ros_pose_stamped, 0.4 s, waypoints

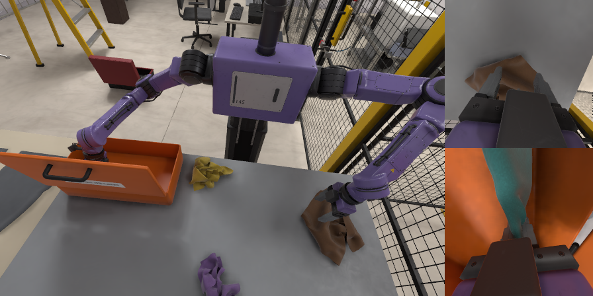R 401 -601 891, 35 -14 -93, 94 11 34, 18. L 406 288 953, 0 -26 -97, -100 0 0, 70. Base. Camera 748 -62 1657, -62 -5 -78, -14 99 4
right_pose: {position: {x: 0.4015, y: -0.6015, z: 0.8913}, orientation: {x: 0.665, y: 0.722, z: 0.067, w: 0.180}}
right_gripper: {position: 0.0183}
left_pose: {position: {x: 0.4063, y: 0.2877, z: 0.9528}, orientation: {x: 0.700, y: -0.702, z: 0.091, w: 0.093}}
left_gripper: {position: 0.0696}
base: {forward: 0.0000, left: 0.0000, turn_left: 0.000}

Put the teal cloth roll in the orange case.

right_pose: {position: {x: 0.4004, y: -0.6024, z: 0.8855}, orientation: {x: 0.671, y: 0.723, z: 0.091, w: 0.136}}
right_gripper: {position: 0.0100}
left_pose: {position: {x: 0.4061, y: 0.2880, z: 0.9530}, orientation: {x: 0.700, y: -0.702, z: 0.091, w: 0.094}}
